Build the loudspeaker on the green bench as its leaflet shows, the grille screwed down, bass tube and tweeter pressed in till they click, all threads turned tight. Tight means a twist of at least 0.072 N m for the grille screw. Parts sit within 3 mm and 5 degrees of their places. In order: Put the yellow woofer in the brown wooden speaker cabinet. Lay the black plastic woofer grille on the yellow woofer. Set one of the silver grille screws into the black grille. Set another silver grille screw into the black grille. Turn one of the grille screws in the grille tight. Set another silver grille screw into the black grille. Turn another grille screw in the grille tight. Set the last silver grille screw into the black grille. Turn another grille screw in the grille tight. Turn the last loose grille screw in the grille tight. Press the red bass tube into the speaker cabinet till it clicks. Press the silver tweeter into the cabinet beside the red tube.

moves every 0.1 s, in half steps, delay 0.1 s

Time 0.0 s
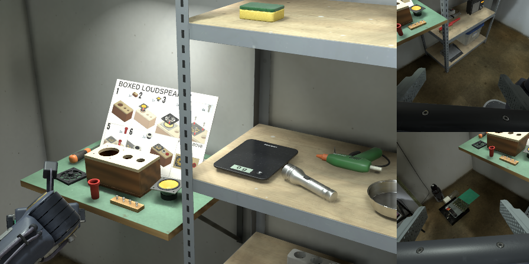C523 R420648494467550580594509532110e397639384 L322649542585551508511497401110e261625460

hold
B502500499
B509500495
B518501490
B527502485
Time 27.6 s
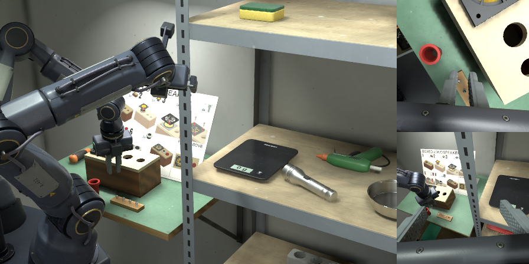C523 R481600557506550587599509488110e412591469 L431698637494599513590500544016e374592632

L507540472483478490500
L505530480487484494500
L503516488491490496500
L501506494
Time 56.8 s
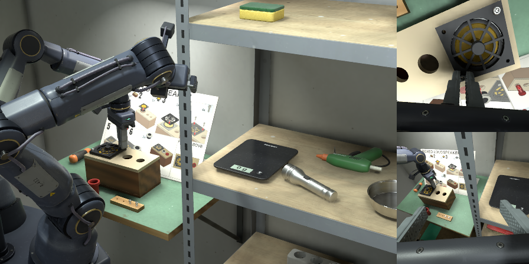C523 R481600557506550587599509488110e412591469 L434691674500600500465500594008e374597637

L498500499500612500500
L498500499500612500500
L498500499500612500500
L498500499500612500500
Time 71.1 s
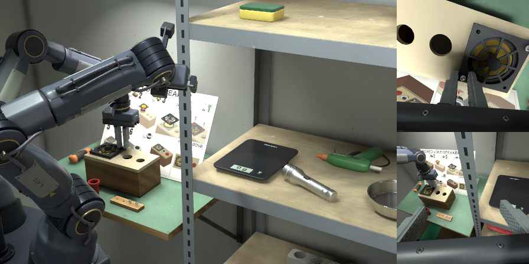C523 R481600557506550587599509488110e412591469 L434691674500600500401500513014e380594631

L498500499500390500500e517496484
L498500499500390500500
L497500501500390500500
L498500499500388500500
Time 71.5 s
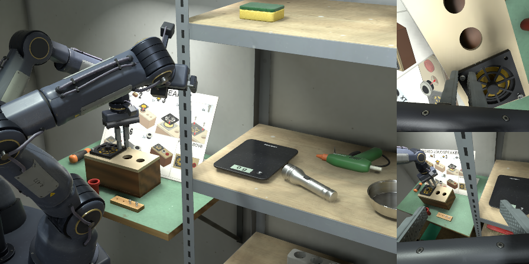C523 R481600557506550587599509488110e412591469 L434690674500600500424500435014e384593627

L498500499500390500500
L498500499500398500486
L496500498500440500500
L496500498500490500500
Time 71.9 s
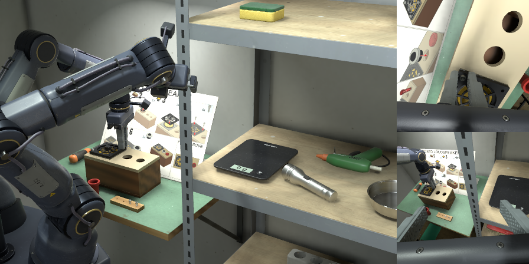C523 R481600557506550587599509488110e412591469 L434690674500600500482500402014e389593623

L496500500500544500500
L497500501500582500500
L498500499500602500500
L498500499500608500500
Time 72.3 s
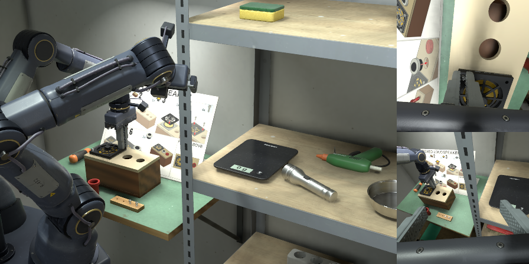C523 R481600557506550587599509488110e412591469 L434690674500600500428500430007e386593626

L498500499500610500500
L498500499500608500500
L498500499500608500500
L498500499500610500500
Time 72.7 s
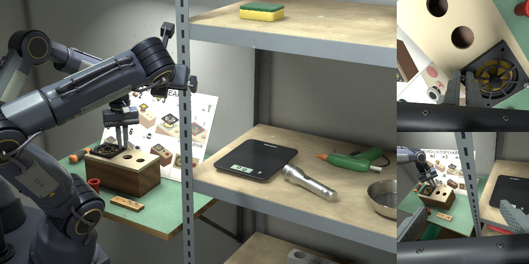C523 R481600557506550587599509488110e412591469 L434691674500600500400500504007e381594630

L498500499500608500500
L498500499500608500500
L498500499500610500500
L498500499500610500500
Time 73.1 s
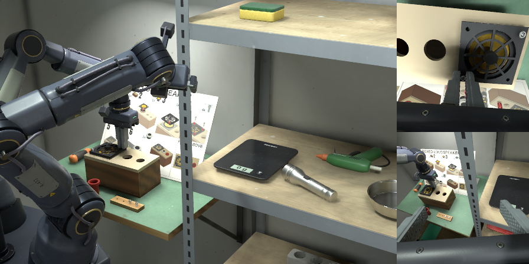C523 R481600557506550587599509488110e412591469 L434691674500600500427500568007e376596635

L498500499500610500500
L498500499500608500500
L498500499500608500500
L498500499500608500500
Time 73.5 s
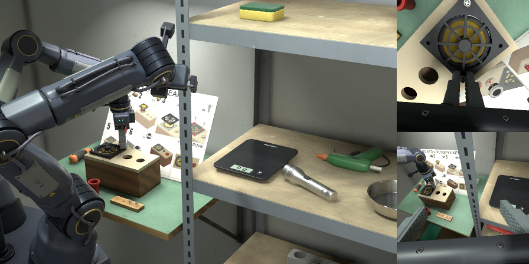C523 R481600557506550587599509488110e412591469 L434691674500600500500500600007e372598639

L498500499500608500500
L498500499500608500500
L498500499500608500500
L498500499500610500500
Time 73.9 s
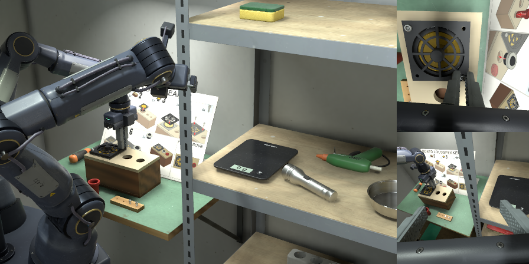C523 R481600557506550587599509488110e412591469 L434691674499600500572500569008e369601643

L498500499501610498500
L498500499501610498500
L498500499500610500500e483522523
L498500499500600500510
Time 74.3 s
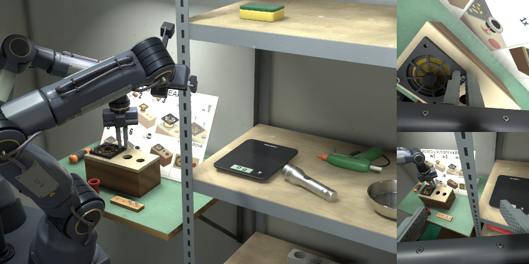C523 R481600557506550587599509488110e412591469 L434691674500600500599500484008e365604647

L498500499500560500506
hold
L498500499500500500500
hold
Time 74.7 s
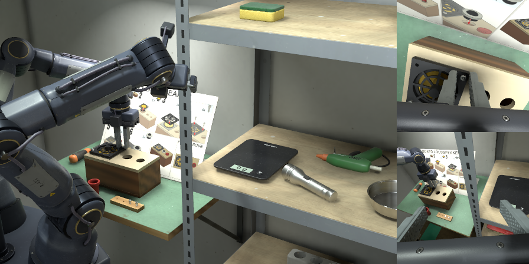C523 R481600557506550587599509488110e412591469 L434691674500600500595500468014e364606649

hold
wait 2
L499490497
L498480495500498500503
L502472481500492500500
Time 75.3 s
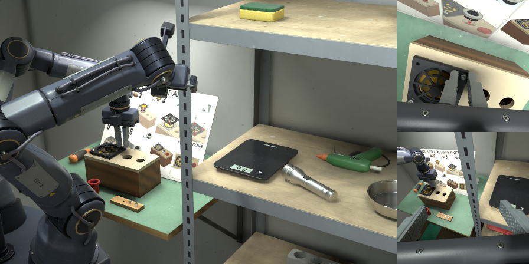C523 R481600558506550587599509488110e412591469 L434689674500600500595500469014e364605648

L506472463500486500500
L511480441500478500500
L512490424500472500500
L515496414500468500500
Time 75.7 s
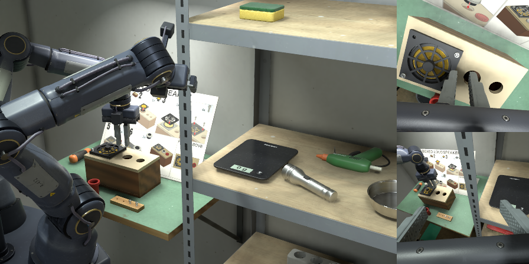C523 R481600557506550587599509488110e412591469 L436685662500600500599500484017e365600643

L516502410500466500500
L516504410500466500500
L516508410498466499500
L515518418498466499500
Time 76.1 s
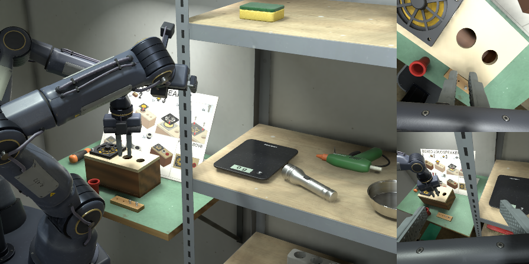C523 R481600557506550587599509488110e412591469 L440686643500600500600500510017e369595637

L514532425500466500500
L510550436500466500500
L508564446500466500500
L506566461501470498500
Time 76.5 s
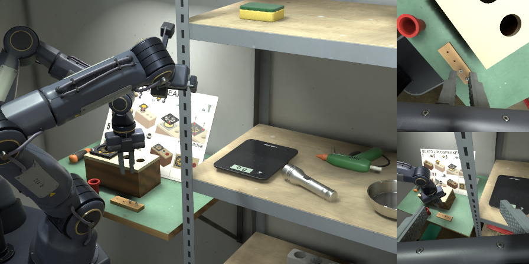C523 R481600557506550587599509488110e412591469 L443696629500600500594500535017e377595634

L504560473499474497500
L503542484498482499500
L500526491500490500500
L499512497500496500500
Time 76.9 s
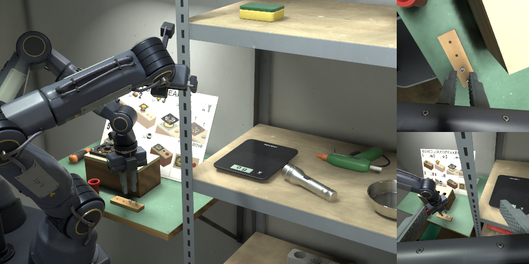C523 R481600557506550587599509488110e412591469 L444706625500600500588500548017e384598633

L496504498500498500500
L498498499
hold
hold
hold
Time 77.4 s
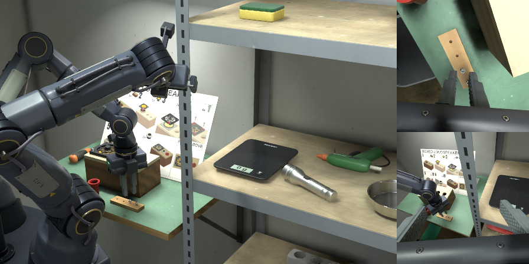C523 R481600557506550587599509488110e412591469 L444707624500600500587500549017e384598633

L498506499
L498514499
L498524499
L500528500
L498522499
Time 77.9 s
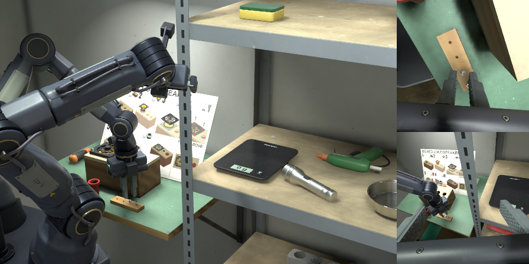C523 R481600557506550587599509488110e412591469 L444711624500600500587500549017e387600633

L498514499
hold
hold
L498498499500500500483
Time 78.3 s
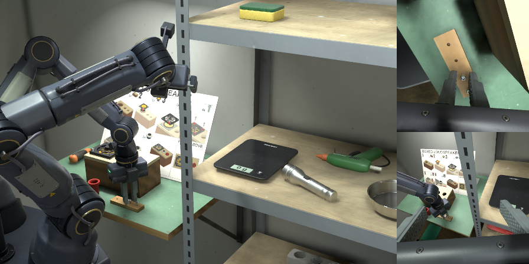C523 R481600557506550587599509488110e412591469 L444714624500600500587500549017e388601634

hold
L498500499
hold
hold
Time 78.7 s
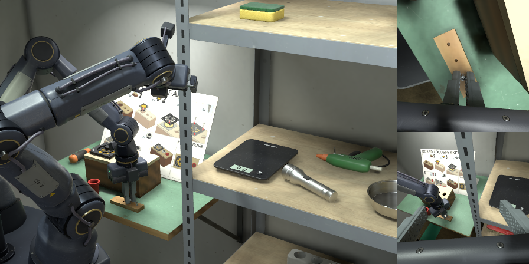C523 R481600557506550587599509488110e412591469 L444714624500600500587500549008e388601634

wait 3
L497490501
L497478501
L496474503501496498500
L496476505501488498500
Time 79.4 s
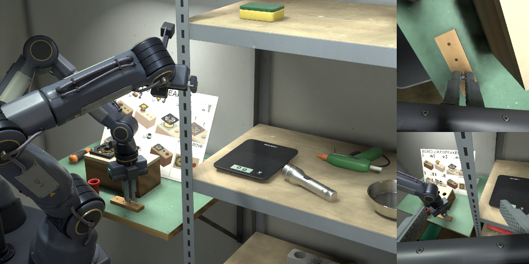C523 R481600557506550587599509488110e412591469 L444710625500600500587500550008e386599633

L493474510500480500500
L491468514500472500500
L488466516500468500500
L488464516500466500500
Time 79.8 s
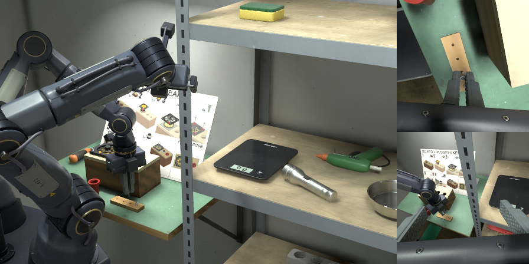C523 R481600557506550587599509488110e412591469 L442705627500600500578499563008e381595631

L489462519500464500500
L489464519500464500500
L488464521500466500500
L486464520500466500500
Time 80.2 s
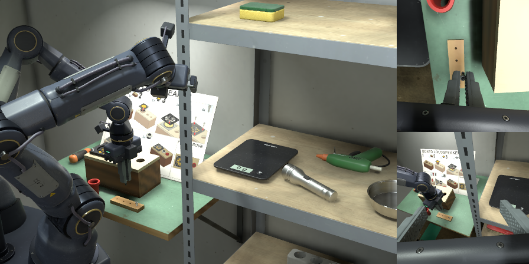C523 R481600557506550587599509488110e412591469 L440697631500600500558499581008e376591629

L486468520497464501500
L484470524499464502500
L484472528500464500500
L484476528500464500500
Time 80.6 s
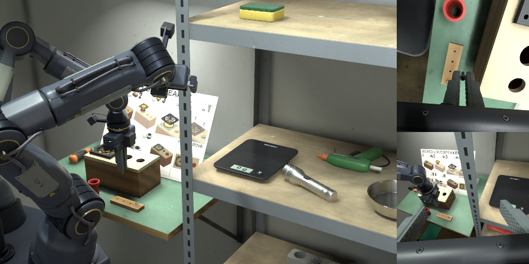C523 R481600557506550587599509488110e412591469 L437690636500600500535500594008e372588627

L481482531500466500500
L479486534500466500500
L479492534500464500500
L478492536500464500500
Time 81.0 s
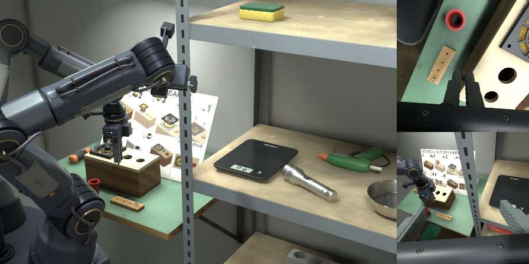C523 R481600557506550587599509488110e412591469 L434687643500600500508500600008e369587627

L478494536500466500500
L478496536500466500500
L478496536500464500500
L479496534500464500500
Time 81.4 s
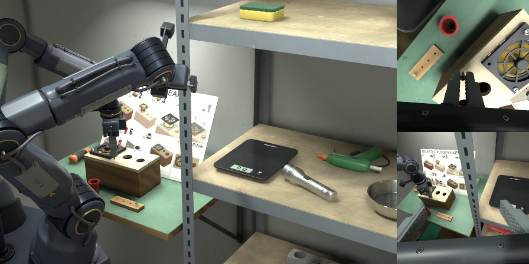C523 R481600557506550587599509488110e412591469 L429686651500600499482501598008e366586627

L480498533502468501500
L484498530502472501500
L488498521501480498500
L492500512501488498500
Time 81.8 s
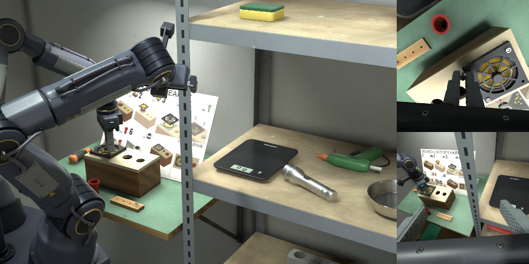C523 R481600557506550587599509488110e412591469 L426686658500600500460500592008e365586628

hold
hold
hold
hold
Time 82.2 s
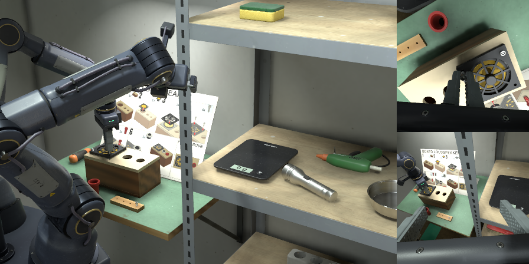C523 R481600557506550587599509488110e412591469 L425686659500600500457500590008e365586628

hold
L496502498
L496504498
L496506498
L498508499
L498510499
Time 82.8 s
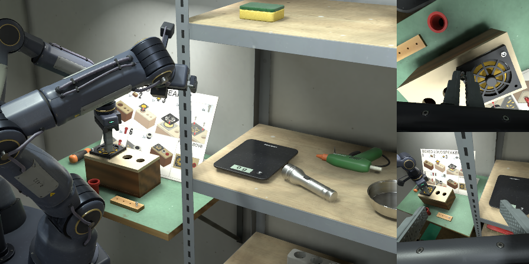C523 R481600557506550587599509488110e412591469 L425687659500600500457500590008e366587628

L498508499
L499508497
L499508497
L498508499
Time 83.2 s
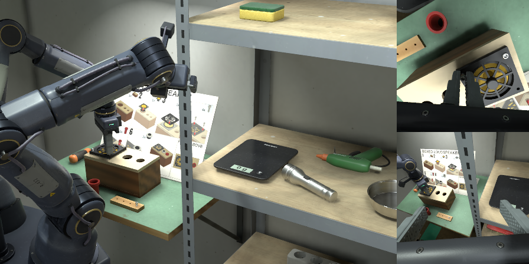C523 R481600557506550587599509488110e412591469 L425689659500600500457500590008e366587629

L498506499
hold
hold
L498502499500546500500
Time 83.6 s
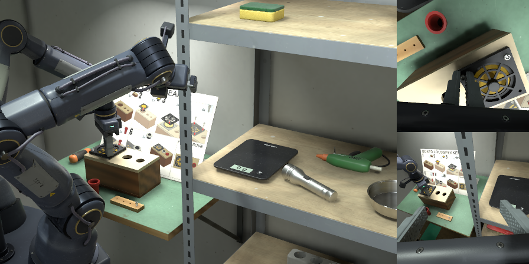C523 R481600557506550587599509488110e412591469 L425690659500600500457500590008e367588629

L499502497499592502500
L499502497500610500500
L499502497500614500500
L499502497500614500500
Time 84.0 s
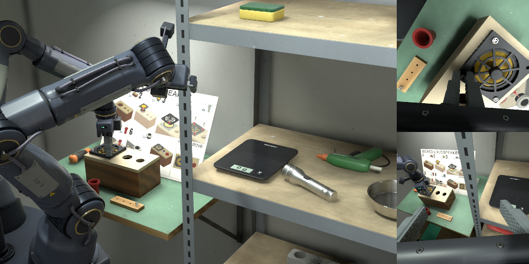C523 R481600557506550587599509488110e412591469 L425690659500600500519500598008e363590633

L499502497500612500500
L499502497500610500500
L497502496500612500500
L497502496500614500500
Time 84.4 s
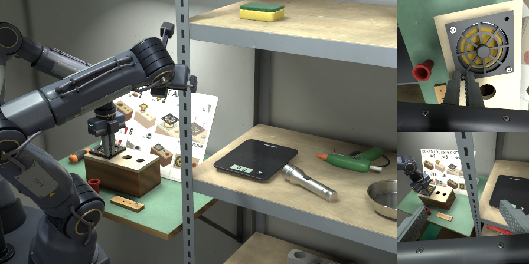C523 R481600557506550587599509488110e412591469 L425690659500600500585500552008e360593637

L497502496500614500500e481522526
L497502496500612500500
L496502498498606499510
L496502498498564499506
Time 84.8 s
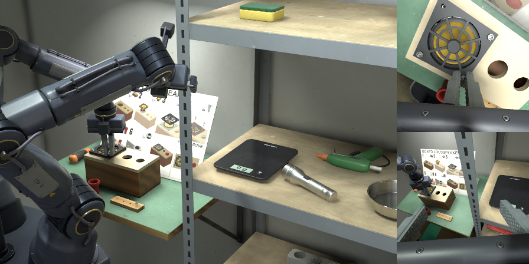C523 R481600558506550587599509488110e412591469 L425690659500600500596500472008e356597642

L496502498500510500500
L499500497500458500500
L499498497500416500500
L500498500500398500500
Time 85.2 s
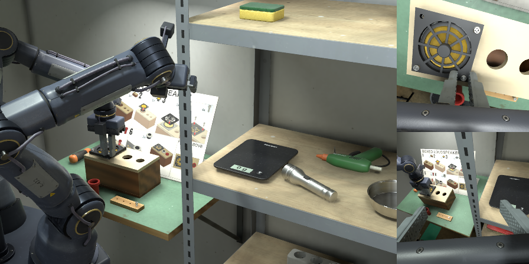C523 R481600557506550587599509488110e412591469 L424691659500600500597500477014e357596641

L498500499500392500500
L498498499500388500500
L499500497500390500500
L500500500500388500500
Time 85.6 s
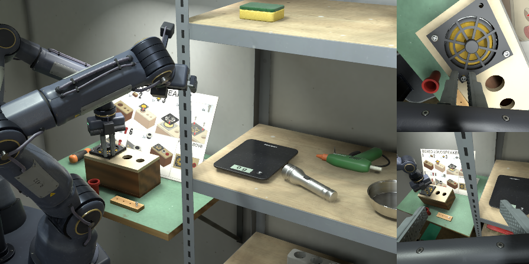C523 R481600557506550587599509488110e412591469 L424691659500600500584500555014e361592637

L498500499500388500500
L498500499500388500500
L498500499498390499500
L500500500498390499500
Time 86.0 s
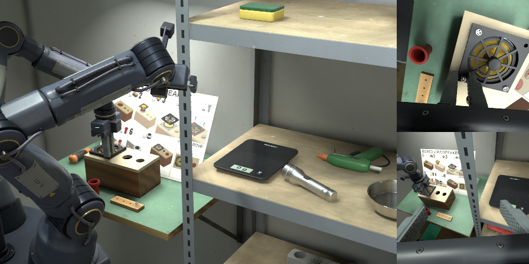C523 R481600557506550587599509488110e412591469 L424691659500600500516500599014e364589632

L498500499500388500500
L498500499500388500500
L496500498500390500500
L498500499500390500500
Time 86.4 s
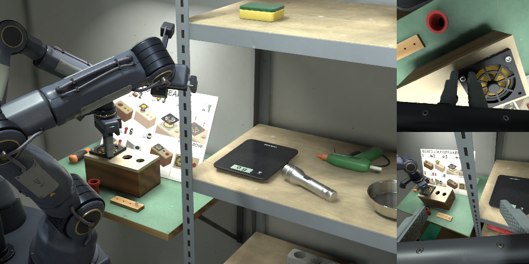C523 R481600557506550587599509488110e412591469 L425691659500600500437500577014e368587627

L499500497500392500500
L499500497500390500500
L499500497498390499500
L498500499498390499500
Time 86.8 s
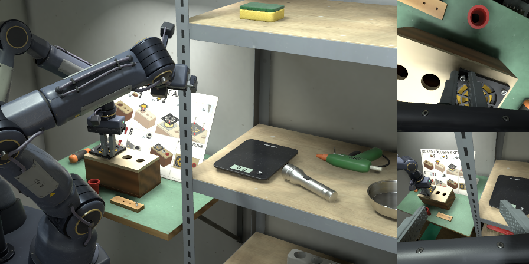C523 R481600557506550587599509488110e412591469 L425690659500600500400500495014e373585622

L498500499500390500500
L499500497500388500500
L499500497500388500500
L498500499500390500500
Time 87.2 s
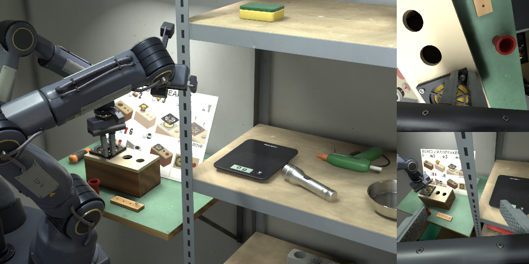C523 R481600557506550587599509488110e412591469 L425690659500600500437500423013e378585617

L498500499500398500486
L499500497500438500500
L498500499500492500500
L497500501500544500500
